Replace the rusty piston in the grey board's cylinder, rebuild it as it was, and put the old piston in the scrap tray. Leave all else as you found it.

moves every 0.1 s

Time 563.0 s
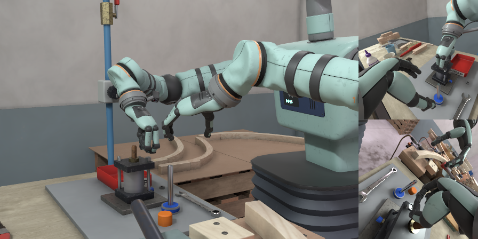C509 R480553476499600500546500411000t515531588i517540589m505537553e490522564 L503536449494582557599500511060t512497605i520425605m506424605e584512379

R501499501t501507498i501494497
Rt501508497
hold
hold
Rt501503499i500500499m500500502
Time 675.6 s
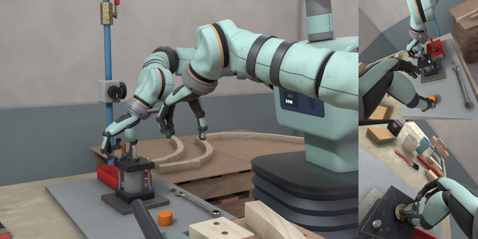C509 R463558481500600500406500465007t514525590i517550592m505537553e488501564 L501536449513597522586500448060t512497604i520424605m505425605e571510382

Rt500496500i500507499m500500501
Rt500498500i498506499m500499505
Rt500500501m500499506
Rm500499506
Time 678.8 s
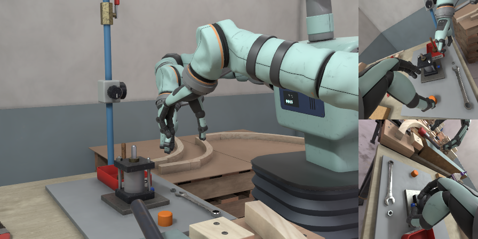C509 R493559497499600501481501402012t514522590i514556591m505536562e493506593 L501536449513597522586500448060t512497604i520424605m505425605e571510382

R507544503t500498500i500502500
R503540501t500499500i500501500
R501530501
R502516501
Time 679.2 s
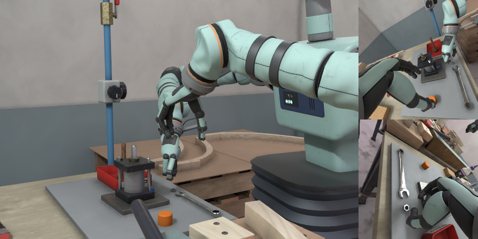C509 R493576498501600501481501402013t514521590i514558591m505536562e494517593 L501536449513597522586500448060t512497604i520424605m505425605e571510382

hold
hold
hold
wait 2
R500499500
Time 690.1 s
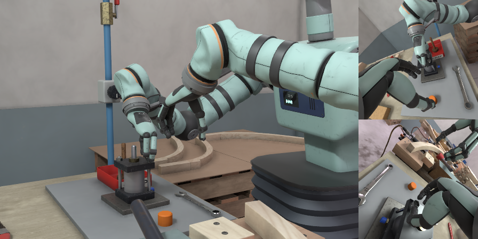C509 R480557477500600500537500407011t514523591i515556591m505537562e504549552 L501536449513597522586500448060t512497604i520424605m505425605e571510382

R501499501500483500500
R501499501500495500500
hold
hold
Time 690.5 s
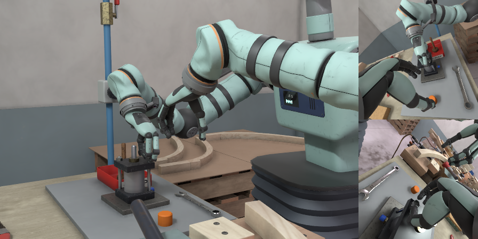C509 R480557477500600500546500411011t514523591i515556591m505537562e503547550 L501536449513597522586500448060t512497604i520424605m505425605e571510382

R501498501500496500500t500502499i500498500
R501498501500492500500t500504500i500495501
Rt500504500i500495500
R501499501500498500500t500503500i501495500
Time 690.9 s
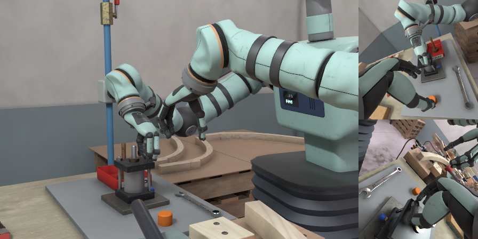C509 R480557477500600500553500415006t515525591i515552592m505537562e502545549 L501536448513597522586500448060t512497604i520424605m505425605e571510382

Rt500498500i501494500
R501498501
R501498501500501500500t500499500i500499500
R501498501500503500500t500503498i500497497
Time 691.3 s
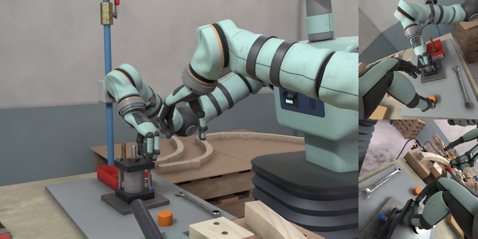C509 R480557477500600500552500415006t514524591i515548592m505537562e502545549 L501536448513597522586500448060t512497604i520424605m505425605e571510382

R500499502500514500500t501507497i501494496m500500497
R500499502500526500500t501510496i502492495e508515508
R500498503500535500500t501508497
R500499503500540500500t501509497i502491496m500500497e511517510
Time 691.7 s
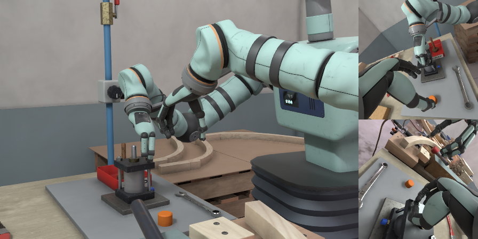C509 R480557477500600500513500401003t514526590i517548592m505537559e505550552 L501536448513597522586500448060t512497604i520424605m505425605e571510382

R501499502500541500500i501491495
R501499502500541500500m500500497e509512503
R501499502500538500500m500500497
R501499502500532501500t501507497i499492496m500500498
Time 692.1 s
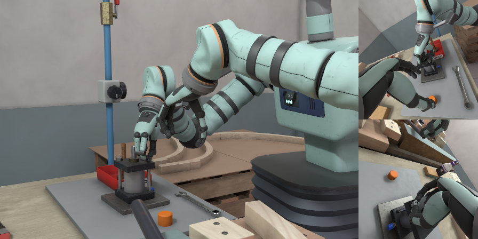C509 R479557477500600500456500410003t514527590i517547592m505537555e508555555 L501536449513597522586500448060t512497604i520424605m505425605e571510382

R501499502500519500500t500502499i500498499m500500501
Rt500499500i501500500
Rt500499500i502501500
R501499501t500498500i501502500
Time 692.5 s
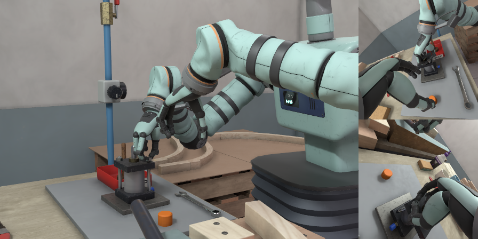C509 R479557477501600500447500415005t514525590i517549592m505537557e509556554 L501536449513597522586500448060t512497604i520424605m505425605e571510382

Rt500497500i501503500
Rt499495500i500507499m500500501
Rt500497500i499506499m500500503
Rt500499500i498504500m500500504
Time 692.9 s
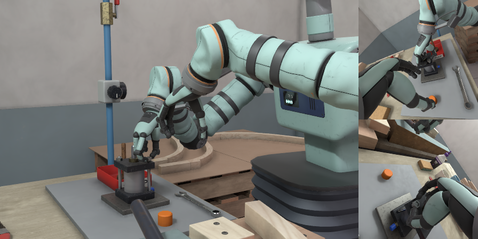C509 R480557477500600500447500415012t514521590i517555591m505537559e509556554 L501536449513597522586500448060t512497604i520424605m505425605e571510382

Rt501502500m500500504
R501498501500498501500i498500500
R501498501500487501500e499498500
R501497501500473500500i499500500m500500501
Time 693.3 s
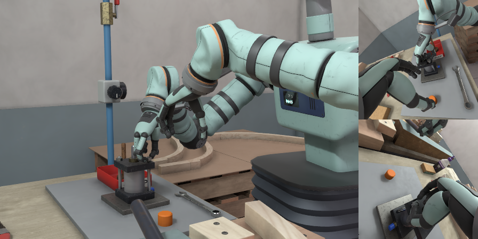C509 R480557477500600501459500409011t515523590i515555592m505537562e509556554 L501536448513597522586500448060t512497604i520424605m505425605e571510382

R501497501500464499500
R501498501500460500500e491489496
R501498500499458500500
R501499500499459500500t500502500i500497500
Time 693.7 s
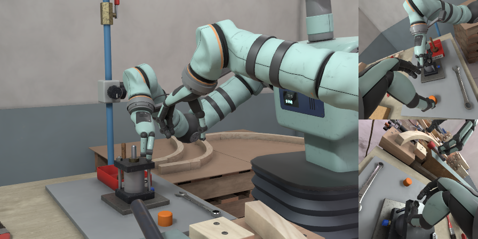C509 R480557477500600501519501402010t515523590i515556592m505536562e505551553 L501536449513597522586500448060t512497604i520424605m505425605e571510382

R501499500499463500500t500504500i500495500e491483486
R502499501500468500500t500504500i500495500
R502499501500481500500t500503500i501495500
R501499501500494500500t500498500i501495500
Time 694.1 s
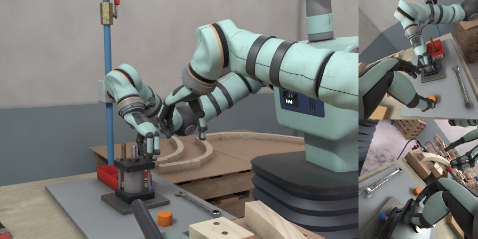C509 R480557477500600500554500416005t515526591i515550592m505536562e502545549 L501536449513597522586500448060t512497604i520424605m505425605e571510382

Ri501495500
R501498501500503500500t500499500i500499500
R500498501500514500500t500504499i500497498m500500499
R500499502500527500500t501508497i501494495m500500497e508515509
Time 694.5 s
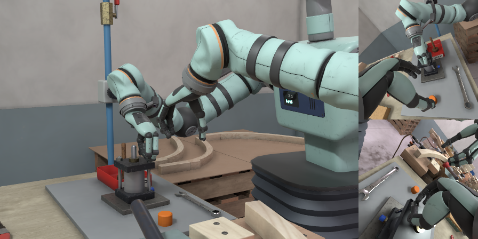C509 R480557476500600500547500412005t515525591i515548592m505536562e502546550 L501536448513597522586500448060t512497604i520424605m505425605e571510382

R500499503500536500500t501510496i502492495
R500499503500540500500t501508496m500500497e511517510
R501499502500542500500t501509497i501490495m500500497
R501499502500541500500e509513504
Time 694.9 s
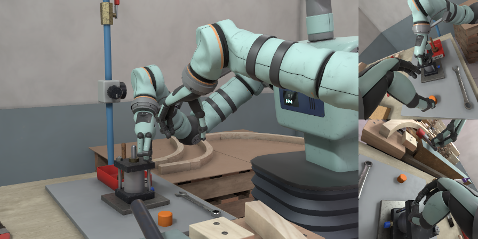C509 R480557477500600501482501402003t514527590i515548592m506537558e506553555 L501536449513597522586500448060t512497604i520424605m505425605e571510382

R501499502500538501500m500500497
R501499502500532501500t501506497i502492496
R501499501500519500500t500502499i500497499m500500501
R501499501t500499500i500501500
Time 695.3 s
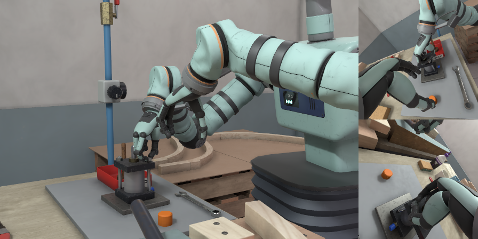C509 R479557477500600500447500415004t514526590i515548592m506537557e508556555 L501536449513597522586500448060t512497604i520424605m505425605e571510382

R501499501500501500500t500499500i499502500
Rt500498500i499503500
Rt500497500i499503500
Rt500495501i499506500m500500501
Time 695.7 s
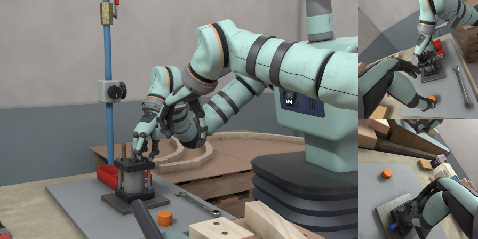C509 R479557477500600500446500416008t514523590i515551592m506537558e509556555 L501536449513597522586500448060t512497604i520424605m505425605e571510382

Rt500496500i499505499m500500502
Rt500499500m500500503
Rt500502499m500500503
R501498501500498500500t500502500
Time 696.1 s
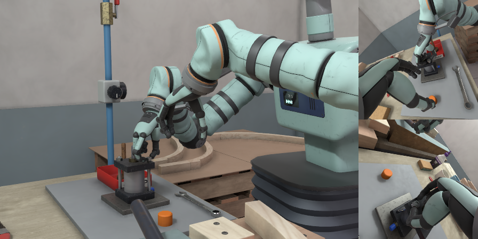C509 R480557477500600500447500415012t514522590i514556592m506536561e509556555 L501536449513597522586500448060t512497604i520424605m505425605e571510382

R501498501500486500500m500500502
R501497501500473500500e496495502
R501497501500465500500
R501498500499460500500
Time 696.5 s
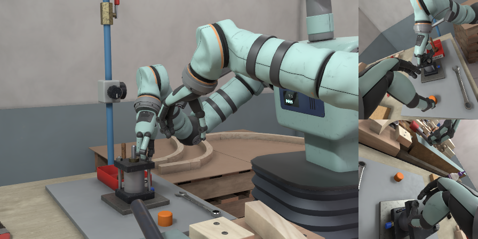C509 R480557477500600501487501401011t514522591i514556592m506536562e507553555 L501536449513597522586500448060t512497604i520424605m505425605e571510382

R501498500499458500500e491487492
R501498501500459500500
R502499501500462500500
R502500500499468500500e493485485
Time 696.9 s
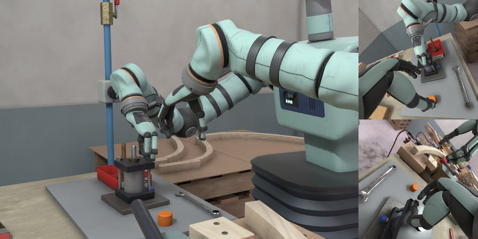C509 R480557477500600501540501408011t514522591i514556592m506536562e502546552 L501536449513597522586500448060t512497604i520424605m505425605e571510382

R502499500499482500500
R501498501500494500500
R501498502
hold
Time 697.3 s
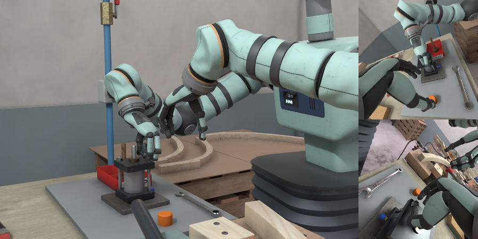C509 R480557477500600500555500416011t514522591i514556592m506536562e501544549 L501536449513597522586500448060t512497604i520424605m505425605e571510382

hold
hold
R500499501500507500500t501505500i501495500
R500499501500513500500
R501499502500509500500i501495500
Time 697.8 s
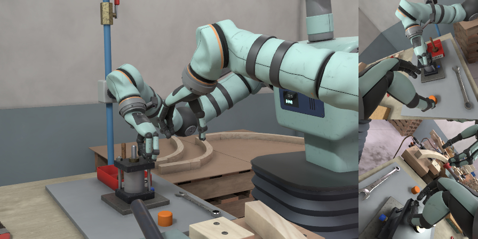C509 R480557477500600500548500412008t514524591i515554592m506536562e502546551 L501536448513597522586500448060t512497604i520424605m505425605e571510382

Rt500498500i500495500
Ri500495500
Ri500495500
R500499501500501500500t500502498i500498498m500500499
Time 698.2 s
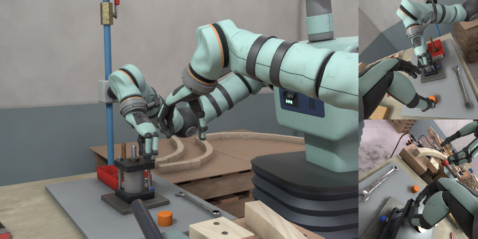C509 R480557477500600500544500410006t514524591i515548592m506536562e502546551 L501536448513597522586500448060t512497604i520424605m505425605e571510382

R500499501500504500500t501507497i501496496m500500497
R500498502500517501500t501508497i501494496
R500498503500533501500t501505499i501496498m500500497e509516509
R500499503500544500500i501495498m500500497
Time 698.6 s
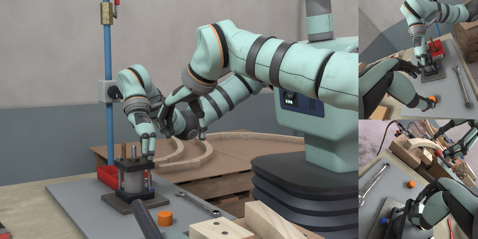C509 R480557477499600501526501403004t515526590i515548591m506537560e504550554 L501536448513597522586500448060t512497604i520424605m505425605e571510382

R501499503500549500500t500505498i501494497e511516508
R501499502500547500500t500506497i501493496m500500497
R501499502499540500500t501505498i501494497e508508497
R501498502499524500500t501502499i501498499m500500501
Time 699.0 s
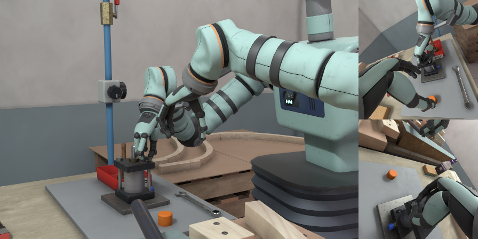C509 R479557477500600500453500412003t514526590i515548591m506537556e508555556 L501536449513597522586500448060t512497604i520424605m505425605e571510382

Rt500499500i500501500
Rt500498500i500502500
Rt500497500
Rt500497500i500503500
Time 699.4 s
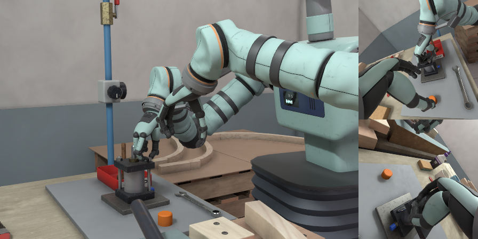C509 R480557477500600500447500415006t514524590i515550592m506537558e508556555 L501536449513597522586500448060t512497604i520424605m505425605e571510382

Rt500497500i499504499
Rt500499501i499505500m500500502
R501499501500498500500m500500503
R501498501500487500500t500501500m500500504
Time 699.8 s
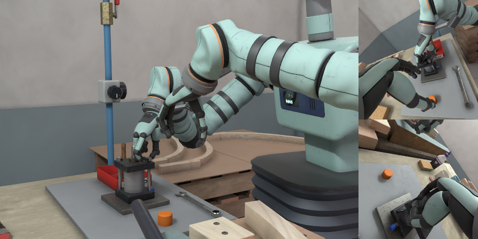C509 R480557477500600500448500415011t514522591i515555591m506536559e508556555 L501536449513597522586500448060t512497604i520424605m505425605e571510382

R501497501500474500500
R501497500500465500500e493492500
R501498500500460500500
R501498500500458500500
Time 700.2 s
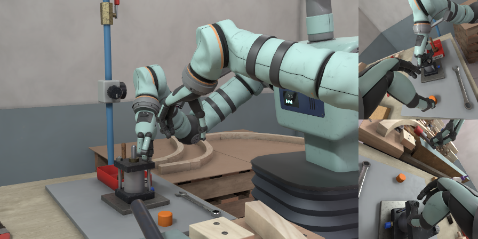C509 R480557477500600501494501400011t514523590i514555592m506536562e505552556 L501536449513597522586500448060t512497604i520424605m505425605e571510382

R501498500499458500500t500503500i500497500e491484487
R501499501499462500500t501505500i501495500
R502500501499468500500
R502499501500481500500t500503500i500495500
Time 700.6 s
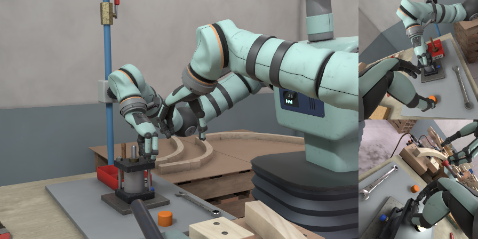C509 R480557477500600500549500413005t515526590i515551592m506536562e501545551 L501536449513597522586500448060t512497604i520424605m505425605e571510382

Rt500497500i501495500
Ri501495500
R501499501500503500500t500500499i500498499
R500499501500514500500t500505498i500496497m500500498
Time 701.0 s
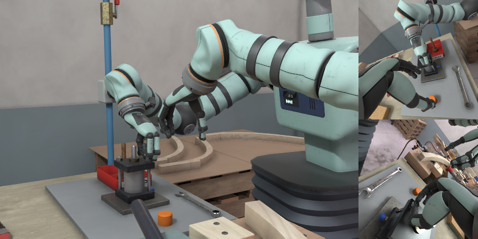C509 R480557477500600500553500415005t515524590i516548592m506537562e501544550 L501536448513597522586500448060t512497604i520424605m505425605e571510382

R500499502500527500500t501509497i501493495m500500497e508515509
R500499503500535500500t501509497
R500498502500540501500t501509496i502491495m500500497e510517511
R501499502500542501500m500500497
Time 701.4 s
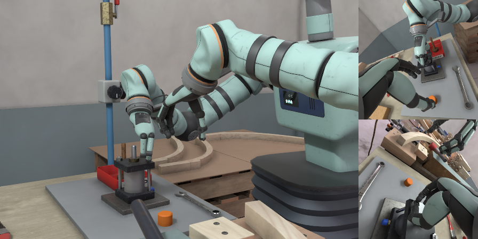C509 R480557477500600501514501401003t514526590i515548591m506537559e504551555 L501536449513597522586500448060t512497604i520424605m505425605e571510382

R501499502500542500500e509512505
R501499502500538500500m500500497
R502499502500532500500t501507497i501493496m500500498
R502498501500519500500t500502499i500498499m500500501
